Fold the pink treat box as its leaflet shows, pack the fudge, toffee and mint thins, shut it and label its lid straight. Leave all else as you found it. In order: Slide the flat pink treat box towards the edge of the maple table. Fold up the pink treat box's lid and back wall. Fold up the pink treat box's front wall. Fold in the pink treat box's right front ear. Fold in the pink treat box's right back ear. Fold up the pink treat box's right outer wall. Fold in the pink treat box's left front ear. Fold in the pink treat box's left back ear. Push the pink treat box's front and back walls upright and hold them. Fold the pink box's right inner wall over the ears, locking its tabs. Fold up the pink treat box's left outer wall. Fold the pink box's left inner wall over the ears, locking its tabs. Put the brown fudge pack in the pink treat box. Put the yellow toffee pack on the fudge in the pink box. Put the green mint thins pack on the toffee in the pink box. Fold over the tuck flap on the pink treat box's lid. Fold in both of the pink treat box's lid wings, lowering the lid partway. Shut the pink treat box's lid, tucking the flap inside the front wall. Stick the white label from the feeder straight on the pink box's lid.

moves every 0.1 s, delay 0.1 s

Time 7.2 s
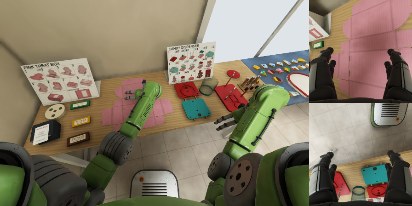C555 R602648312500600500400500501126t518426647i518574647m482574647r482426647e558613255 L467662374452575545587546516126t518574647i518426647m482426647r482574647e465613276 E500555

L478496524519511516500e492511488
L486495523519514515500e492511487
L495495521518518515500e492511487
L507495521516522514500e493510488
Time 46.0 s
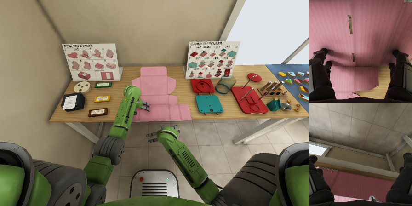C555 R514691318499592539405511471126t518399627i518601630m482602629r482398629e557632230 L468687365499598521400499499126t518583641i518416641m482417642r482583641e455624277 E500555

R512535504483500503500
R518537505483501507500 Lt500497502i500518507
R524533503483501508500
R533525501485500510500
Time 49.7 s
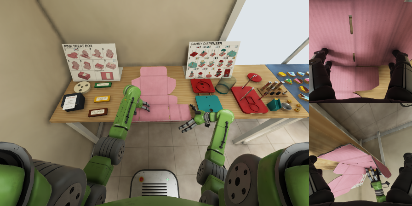C555 R554684344439570536450500413126t518399627i518601629m482601629r482398629e555636255 L468687365500598521400500500126t519583641i518417641m482417642r482583641e455624277 E500555

hold
hold
R497499518
R493499536500499499500 Li500522508
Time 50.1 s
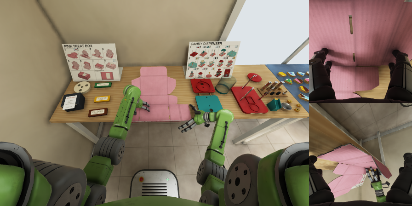C555 R553684345439570536450500413126t518399627i518601629m482601629r482398629e555636255 L468687365500598521400500500126t518583641i518417641m482417642r482583641e455624277 E500555

R490498543500498499500
R486499541 Lt500496502
R477499534500502500500
R468500525500504499500
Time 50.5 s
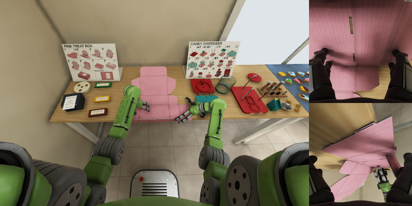C555 R548684362438571534452500412126t518399627i518601629m482602629r482398629e558634268 L468687365500598521400500500126t519583641i518417641m482417642r482583641e455624276 E500555

R461499512500506499500
R458499501501508500500
R462500496501506500500m500501499
R475500498i500502499
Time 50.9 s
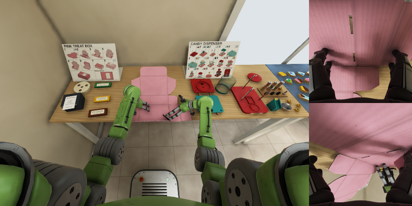C555 R533684366441571539445500416126t518399627i518600630m482601629r482398629e554635268 L468687365500598521400500500126t518583641i518417641m482417642r482583641e455624276 E500555

R507501501500499500500m500501499 Lt500496502
R537501503500495500500i500502498
R549500505500492500500
R544499506500490500500i500501499
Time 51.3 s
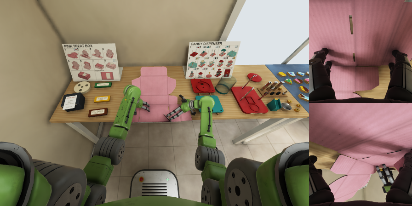C555 R539684367440571537448500414126t518399627i518602629m482601629r482397628e555635269 L468687365499598521400499500126t518582642i518417641m482417642r482583641e455624277 E500555

R525500505500487500500
R506500505500484499500
R494500504500482499500i500499500
R490499504500481500500
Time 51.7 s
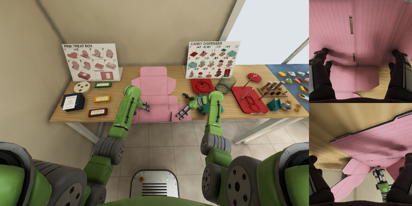C555 R548684369433571524467500406126t518399627i518603628m482601629r482397628e562630281 L468687365500598521400500500126t518583642i518417641m482417642r482583641e455624276 E500555

R489500503500482501500 Lt501497501
R489501503500483503500
R489503501500483505500i500503498
R489503497500484506500
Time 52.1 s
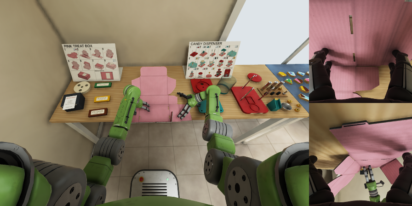C555 R543685369427568505493500400126t518399627i518599631m482601629r482397628e565623294 L468687365500598521400500500126t518583641i518417641m482417642r482583641e455624276 E500555

R492501482500488503500
R496499466500492499500e492518473
R495497457501494496500 Lt500497502
R490498456500493494500 Li500521508
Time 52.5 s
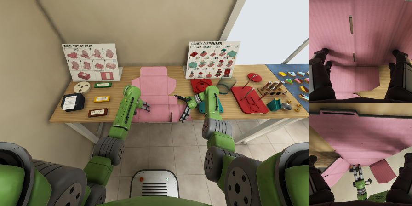C555 R541684358426567494510502401126t518399627i518602629m482601629r482394626e563625290 L468688365500598521400500500126t519583641i518417641m482417642r482583641e455624276 E500555

R478502462499492495500r500504503
R469500477499490497500r500503502
R466499492499487498500r500502502
R466500502499485499500 Lt500497501
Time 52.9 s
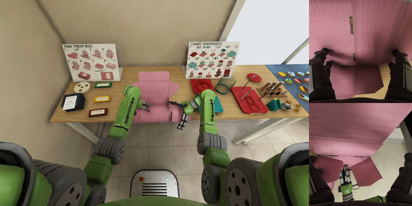C555 R532684348431571486521501402126t518399627i518602629m482601629r482398629e558629282 L468687365500598521400500500126t518583642i518418641m482417642r482583641e455624277 E500555

R468500505499489500500
R477500502499496500500
R506500499500501500500r500500499
R536500499500504500500r500499499
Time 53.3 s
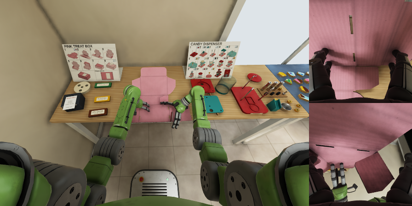C555 R522684348433571477532500405126t518400627i518602629m482601629r482399630e554627287 L468687365500598521400500500126t519583641i518417641m482417642r482583641e455624276 E500555

R552500499500505500500
R550500500500504500500
R531500500 L497510497
R510500500
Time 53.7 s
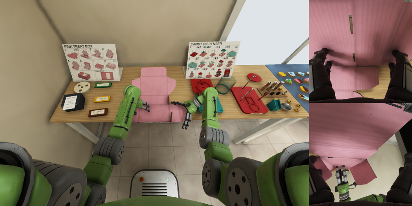C555 R542684348432571482526501403126t518400627i518602629m482601629r482398629e561626287 L468687365500598521400500500126t518583641i518417641m482417642r482583641e455624276 E500555

R500500499
Lt500498502
hold
R499499501500501500500 Lt500498501
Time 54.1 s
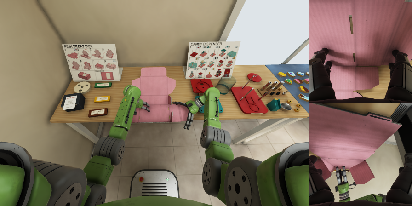C555 R543684348432571482526501404126t518400627i518602629m482601629r482398629e562626288 L468687365500598521400499500126t518583642i518417641m482417642r482583641e455624276 E500555

R499498499500502501500
R499491490501506505500 Li500520508
R499484480503511509500
R497483468503514511500 Lt500498501
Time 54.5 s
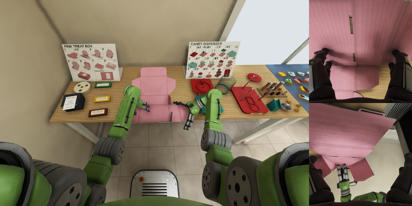C555 R543682345428568487520503402126t518400627i518602629m482601629r482398629e562626284 L468687365500598521400500500126t519583641i518417641m482417642r482583641e455624276 E500555

R493487458503514512500
R490496451502513512500
R488505447500513511500
R488515448498511508500
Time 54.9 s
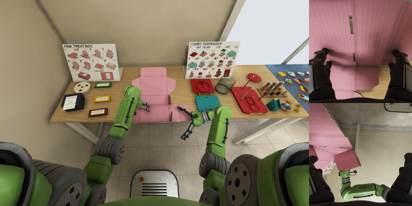C555 R540678328417556506499509400126t518400627i518602629m482601629r482398629e557632261 L468687365500598521400500500126t518583641i518417642m482417642r482583641e455624277 E500555

R490524451497509506500
R495536461496507503500
R501544473495505501500
R506543492495502499500
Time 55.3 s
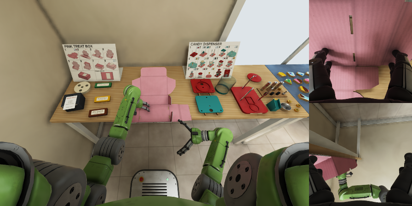C555 R537689310415551515485504401126t518400627i518602629m482601629r482398629e547635242 L468687366500598521400500500126t518583642i518417642m482417642r482583641e455624277 E500555

R508535511496500497500
R505521525
R501506529
R500489520500499499500
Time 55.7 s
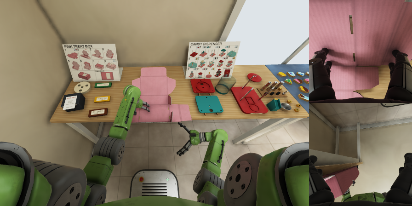C555 R539702315416553513484500401126t518400627i518602629m482601629r482398629e551640247 L468687365500598521400500500126t518583642i518417642m482417642r482583641e455624277 E500555

R501477507500497501500 Lt500499501
R503471502500493504500
R503471501501488506500r500497498
R499471502501486506500r500497497 Lt501499500i500519507
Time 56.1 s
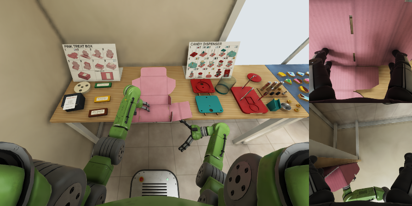C555 R540693318414550507492499400126t518400627i518602629m482601629r482400630e554638252 L468687366500598521400500500126t518583642i518417642m482417642r482583641e455624277 E500555

R492473501501486506500r500497497
R481477501501490505500
R471483499500495503500
R469490498
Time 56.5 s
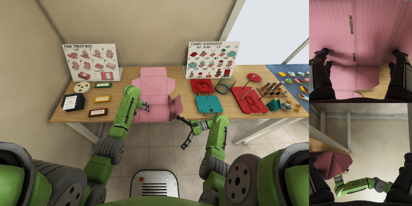C555 R535683318410543493508500400126t518400627i518602629m482601629r482397628e557632258 L468687365500598521400500500126t519583641i518418642m482417642r482583641e455624276 E500555

R476497499 Lt500498501
R502502500
R527506501501500500500 Li500518507
R533512500501503498500 Lt500498501
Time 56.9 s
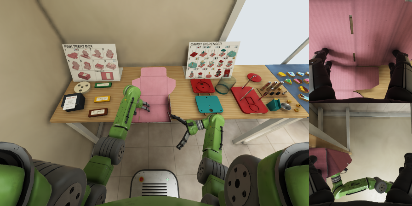C555 R532681318410543493508500400126t518400627i518602629m482601629r482397628e555633256 L468687366500598521400500500126t519583641i518417642m482417642r482583641e455624277 E500555

R526517495500505497500r500500499
R514515480500505497500r500501500
R506509468500504497500
R501504474
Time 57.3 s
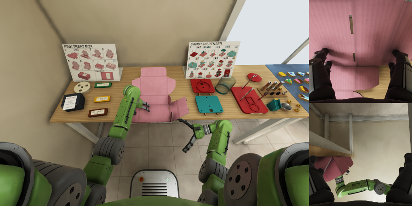C555 R541687313411545499501500400126t518400627i518602629m482601629r482400630e556634255 L468687365500598521400500500126t519583641i518417642m482417642r482583641e455624276 E500555

R499501490r500497498
Lt500498501
Li500518507
hold
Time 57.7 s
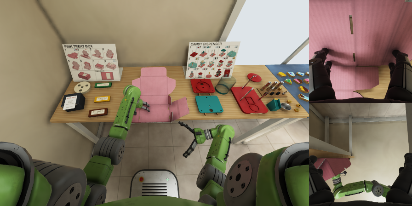C555 R541688308411546500500500400126t518400627i518602629m482601629r482398629e553634250 L468687365500598521400500500126t518583641i518417642m482417642r482583641e455624277 E500555

hold
R494483501492500500500t500506505i500493504m500493504r500507504 L497499497t500504497i500512504m500495496r500505496
R489466503485500499500t500512510i500487508m500487508r500513508 L495490497500501504500t500511491i500503500m500489492r500511492
R486458508482501498500t500512510i500487508m500487508r500513508 L488487499502507500500t500517487i500491495m500483489r500516489
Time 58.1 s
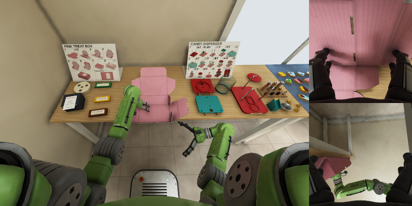C555 R540683308411546497500493400126t518403630i518598632m482597632r482402631e553632250 L468686364499598520400499500126t518585640i518422643m482415640r482586640e455624276 E500555

R484459512482502498500t500512509i500488508m500488508r500512508 L480488499503513496500t500514489i500478488m500485490r500515490
R483461517483504497500t500511508i500488508m500489508r500511508 L476490497504516494500i500479488r500509494
R482464522483505495500t500511507i500488508m500489508r500512508 L476491496504517493500i500486491
R482468526485507493500t500510505i500489506m500488506r500512506 L477491496505516492500i500493495
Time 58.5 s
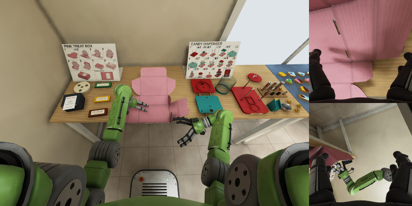C555 R533667314413549488495467406126t518418642i518583641m482583642r482417641e554620253 L460682364509597524402505519126t518601627i518402632m482399629r482602629e452624273 E500555

R482471530486508491500t500509503i500488504m500485504r500513504e500494516 L478491496505515492500e493501496
R482475532488509490500t500506501i500488502m500486501r500512502 L479491494506515492500
R483478533489510490500t500504501i500489501m500489500r500511501 L480491493506516492500
R483481533490511489500t500504500i500489500m500495500r500511500 L480491492507516493500
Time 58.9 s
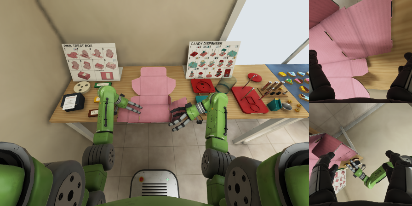C555 R526655327419557487479451416122t518429646i518567647m482565647r482433647e554616260 L452678362526593527410514541126t518601627i518398629m482398629r482602629e446625269 E500555

R483484533492511488500t500505500i500495500m500495500r500505500 L481491490507515493500
R484487532493511487500t500510500i500496500r500504500e495497524 L483493488508514493500e494499498
R485490532494511487500t500502501i500495501m500494501r500506501 L485495487508514493500
R485493531495511486500t500511502i500479501m500480501r500521501 L488498485509514493500
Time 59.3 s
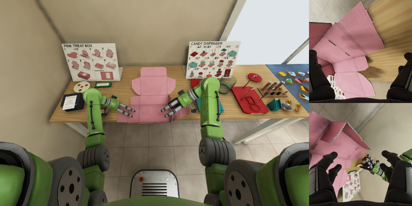C555 R519649342429570491457446428105t518438647i518559647m482559647r482441647e553612270 L445674358542586529423517562126t518601627i518398629m482398629r482602629e442624267 E500555

R485496529496512486500t500502500i500499500m500500499r500500499 L491501484510514494500
R487500526497513486500t500503499i500505499m500505499r500494499 L496506481511513495500
R488504524499513486500 L501511478512513496500
R489507522500513486500 L509521475514511497500
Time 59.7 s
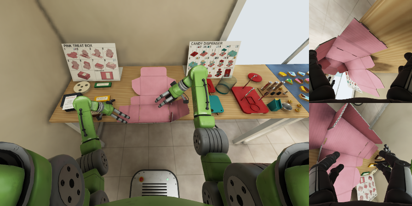C555 R513648356446584498432454442098t518442647i518556647m482557647r482443647e548610281 L442676350556576532441510580126t518601627i518398629m482398629r482602629e441628260 E500555

R490509519501513487500 L515527475514509499500
R491512516501513487500 L512520482509506500500
R492515514502514487500 L505507493
R493518511503514487500
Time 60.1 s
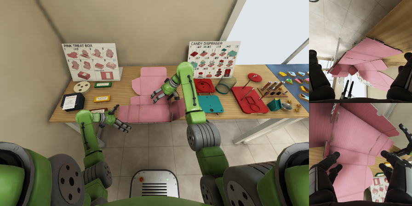C555 R509653363461592506417467455099t518442647i518557647m482558647r482442647e544610284 L446683343560571537448499586126t518601627i518398629m482398629r482602629e444632252 E500555

R494522507504514488500
R495525502505515489500
R497528496506515490500
R498531491507515491500
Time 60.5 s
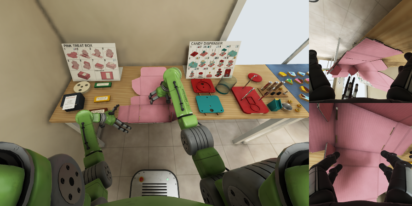C555 R507662366479596517405484473099t518442647i518557647m482558647r482442647e539614282 L446684343560571537448500586126t518601627i518398629m482398629r482602629e445632252 E500555

R499534488508515492500e497511486 Le500505501
R501537485509515493500
R502538483509513493500
R502535487506508496500
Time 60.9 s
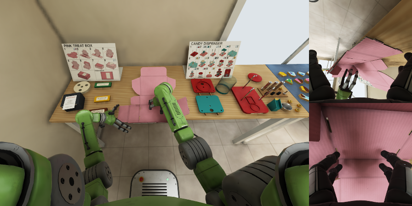C555 R507677362496595530400498493099t518442647i518558647m482558647r482442647e537620273 L446683344560571537448499586126t518601627i518398629m482398629r482602629e445634252 E500555

R501528494
R501516499
hold
R502511498499500499500
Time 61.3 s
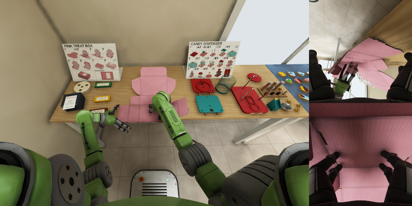C555 R507684362499594535400499498099t518442647i518557646m482558647r482442647e538625269 L446683344560571537448499586126t518601627i518398629m482398629r482602629e444634254 E500555

Ri500501501
Rt501500500
hold
L500500501
hold
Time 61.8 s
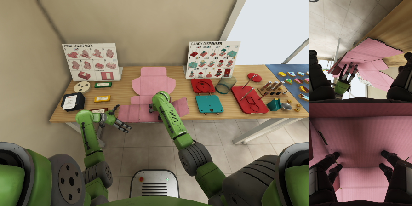C555 R507684361499594534400499498099t518442646i518558646m482558647r482442647e538625269 L446683344560571537448499586126t518601627i518398629m482398629r482602629e444634253 E500555

Ri500502501
hold
L501500501
hold
L502500510
L503500526
L507499538500501499500
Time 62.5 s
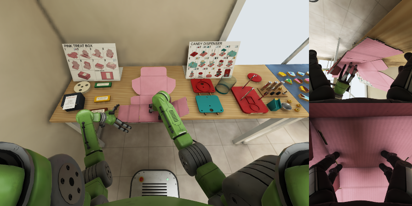C555 R507684362498594534400499498099t518442646i518557647m482558647r482442647e537625269 L447684346560571537448500586126t518601627i518398629m482398629r482602629e444634255 E500555

L510500540
L518500536500499500500
Rt501501501i500503501 L527500528500496501500
L535499517500494501500
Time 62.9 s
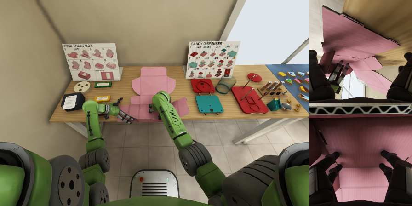C555 R507684361498594534400499498099t518441646i518557647m482558647r482442647e538625269 L451684361562570536449500586126t518601627i518398629m482398628r482602629e441632267 E500555

L540500505500493500500
R502512498i500504500 L538500499500493500500
L531501498
Rt501501500 L509501500500500500500
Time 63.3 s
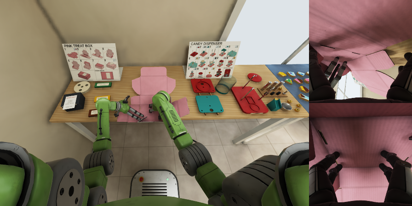C555 R507684362498594534400499498099t518442647i518558647m482558647r482442647e537625269 L467683365558571541442501582126t518601627i518399630m482398629r482602629e446634264 E500555

L475501502500503500500i500499498
Ri500503500 L454501503500506500500
L451500504500509500500
L464501505500512500500
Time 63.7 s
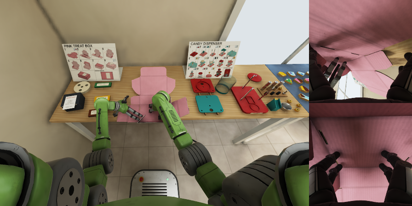C555 R507684362499594534400499498099t519443647i518558647m482558647r482442647e537625269 L460684366560571538446501584126t518601627i518399630m482398629r482602629e442633268 E500555

L484501506500515500500i500497498
L500501506500518501500
L507501506500519501500
L510502505500518499500
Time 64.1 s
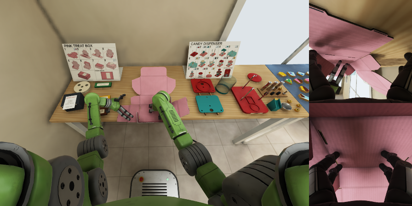C555 R507684361499594534400499497099t519442646i518558646m482558647r482442647e538625269 L451684367567570525465500594126t518601627i518398629m482398629r482602629e436629281 E500555

L510502505500517498500
L510503503500517496500
Ri500504500 L511503502501517494500
L510502491501514495500
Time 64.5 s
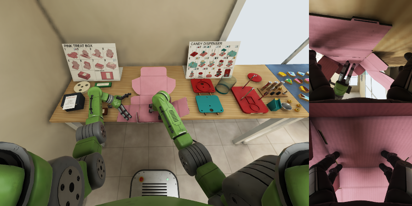C555 R507684361499594534400499498099t519442646i518558646m482558647r482442647e537625269 L455685368573568506491501600126t518601627i518397628m482398629r482602629e433622294 E500555

Re500510499 L506500473500510499500
L505499459500507503500
L507496455500506505500
Rt500501501i500504501 L517499458499507505500
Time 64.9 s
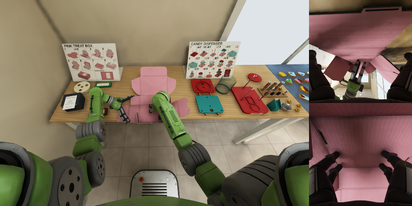C555 R507685361499594534400500498100t519442646i518558646m482558647r482442647e538627268 L458684359575566496506499600126t518601627i518397628m482398629r482605626e434623291 E500555

L529501468498509504500r500497503
L534499485499512503500r500498502
L535500499499515501500
L533500507499514500500r500495504
